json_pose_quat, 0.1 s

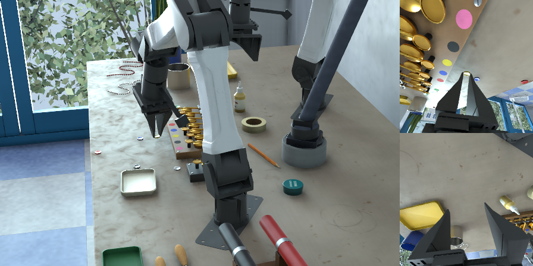R 251 -348 115, 5 5 -100, -56 83 1, 75. L 354 45 25, 28 -25 -93, 66 75 0, 14. Camera -344 1312 705, 38 -82 -43, -91 -41 -3
{"right": {"position": [0.251, -0.348, 0.115], "rotation": [0.029, -0.292, 0.956, 0.015], "gripper": 0.075}, "left": {"position": [0.354, 0.045, 0.025], "rotation": [0.176, 0.344, 0.920, -0.067], "gripper": 0.014}}

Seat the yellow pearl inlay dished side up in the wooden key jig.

{"left": {"position": [0.344, 0.042, 0.046], "rotation": [0.145, 0.361, 0.919, -0.057], "gripper": 0.012}}
